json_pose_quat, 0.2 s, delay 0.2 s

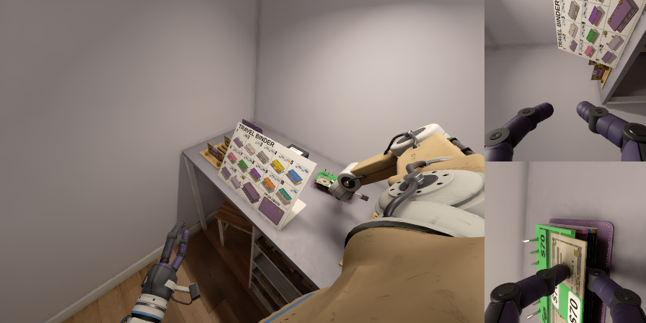R 210 -774 47, 12 -75 -64, -14 63 -76, 2, tips 0 -5 143, 0 14 148. L 371 -105 230, 66 -75 0, 0 0 -100, 24, tips 0 20 146, 0 -20 147. Base. Head -40 39. Camera 79 -59 669, 59 -50 -63, -65 -76 0
{"right": {"position": [0.210, -0.774, 0.047], "rotation": [0.027, -0.088, 0.902, -0.421], "gripper": 0.002, "thumb": [0.000, -0.005, 0.143], "index": [0.000, 0.014, 0.148]}, "left": {"position": [0.371, -0.105, 0.230], "rotation": [0.250, -0.249, 0.661, -0.662], "gripper": 0.024, "thumb": [0.000, 0.020, 0.146], "index": [0.000, -0.020, 0.147]}, "base": [0.000, 0.000, 0.000], "head": [-0.701, 0.681]}

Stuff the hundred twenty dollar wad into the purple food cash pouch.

{"right": {"position": [0.209, -0.770, 0.052], "rotation": [0.027, -0.087, 0.902, -0.421], "gripper": 0.021, "thumb": [0.000, -0.018, 0.145], "index": [0.000, 0.019, 0.147]}, "left": {"thumb": [0.000, 0.021, 0.146], "index": [0.000, -0.021, 0.146]}, "head": [-0.699, 0.681]}
